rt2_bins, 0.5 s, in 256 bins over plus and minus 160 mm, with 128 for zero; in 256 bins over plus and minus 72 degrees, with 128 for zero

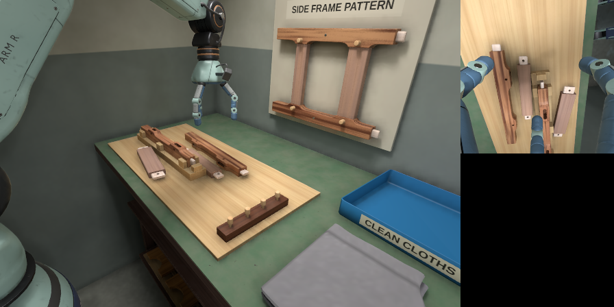R 494 71 234, -10 -11 -99, -75 66 1, 115, tips 0 -67 147, 56 33 148, -56 32 147. Base. Camera 24 -461 467, 64 62 -45, 69 -72 -1

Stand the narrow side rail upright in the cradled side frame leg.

0 176 206 76 123 128 166 39 128 128 128 128 128 128 128 128 128 128 128 128
